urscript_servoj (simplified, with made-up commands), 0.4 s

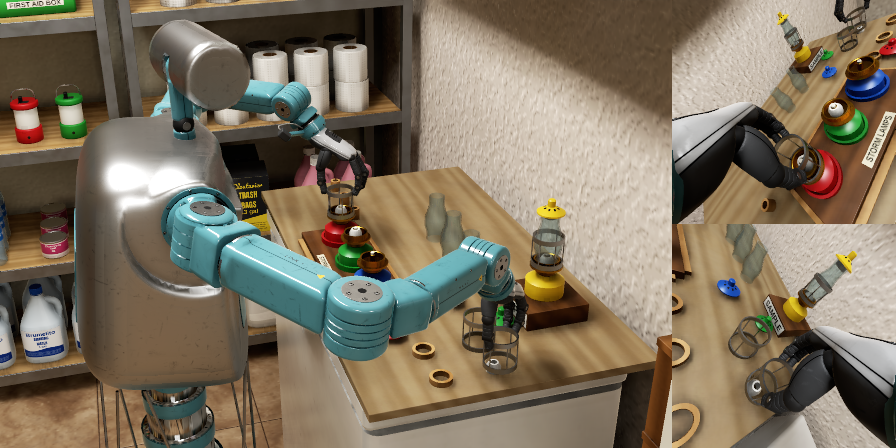R joints 86 58 -84 94 84 -50 -1, 567 -273 94, 0 0 -100, 81 58 0, 55, tips 15 11 124, 21 80 125, 4 81 125. L joints 89 83 -78 133 76 -58 31, 424 274 165, 0 -6 -100, -91 41 -2, 56, tips 15 -10 125, 21 -81 126, 4 -82 126. Torso joints 296. Base. Camera -33 -1480 957, 22 87 -44, 97 -26 -2
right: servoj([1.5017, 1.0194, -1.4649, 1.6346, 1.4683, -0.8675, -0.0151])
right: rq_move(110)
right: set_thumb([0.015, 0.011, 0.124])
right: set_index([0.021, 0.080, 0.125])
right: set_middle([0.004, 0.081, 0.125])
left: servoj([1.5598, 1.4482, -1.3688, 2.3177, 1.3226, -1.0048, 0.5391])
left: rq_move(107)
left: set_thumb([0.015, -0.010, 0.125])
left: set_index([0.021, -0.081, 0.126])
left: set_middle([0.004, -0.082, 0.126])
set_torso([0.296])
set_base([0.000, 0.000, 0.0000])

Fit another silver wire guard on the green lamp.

right: servoj([1.6678, 0.9973, -1.4294, 1.7342, 1.4898, -1.0420, 0.1277])
right: rq_move(150)
right: set_thumb([0.016, 0.028, 0.122])
right: set_index([0.021, 0.068, 0.124])
right: set_middle([0.004, 0.073, 0.124])
left: servoj([1.5636, 1.4496, -1.3653, 2.3184, 1.3280, -1.0083, 0.5373])
left: rq_move(89)
left: set_thumb([0.015, -0.007, 0.125])
left: set_index([0.021, -0.084, 0.126])
left: set_middle([0.004, -0.085, 0.126])
set_torso([0.295])
